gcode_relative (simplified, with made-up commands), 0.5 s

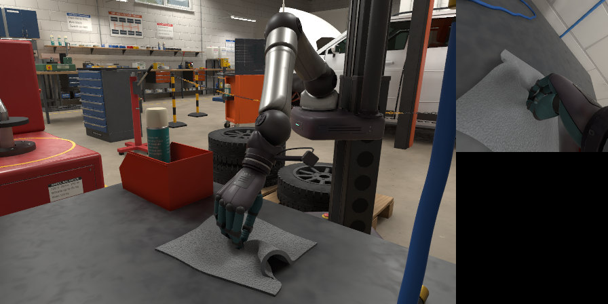R 387 613 15, 6 -4 -100, 63 78 0, 0, tips 17 43 120, 21 65 124, 5 43 123, -13 50 122, -28 52 109. Camera 430 1182 346, -3 -97 -26, -100 3 0

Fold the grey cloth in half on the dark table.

G91 G1 X-1.0 Y0.1 Z0.3 A0.5 B1.0 C0.0 S74.5
M100 (thumb) -2.1 -54.2 7.2
M100 (index) 0.2 39.0 2.4
M100 (middle) -2.9 52.7 4.3
M100 (ring) -0.4 41.9 0.9
M100 (little) -1.5 41.4 -1.4
